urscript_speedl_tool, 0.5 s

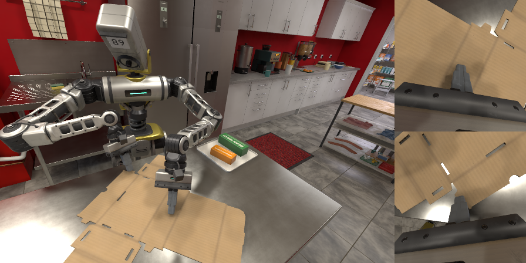R -231 508 566, 32 92 -25, -63 1 -78, 0. L -41 507 384, -2 88 -47, -100 0 4, 0. Base. Camera 1495, 4 49 87, 100 -8 0

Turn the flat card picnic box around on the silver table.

speedl(in_tool([-0.058, 0.221, -0.025, 0.05, 0.03, -0.12]), a=5) # right
rq_move(255) # right
speedl(in_tool([-0.054, 0.083, -0.029, 0.00, -0.03, -0.01]), a=5) # left
rq_move(254) # left
set_base([0.000, 0.000, 0.000])
